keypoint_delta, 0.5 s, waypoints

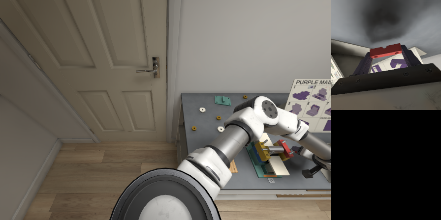R 667 621 247, 38 78 49, -80 1 60, 75. Base. Head 0 50. Camera 671, 0 77 64, 100 0 0

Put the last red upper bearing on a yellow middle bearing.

R373374524498507419579506460
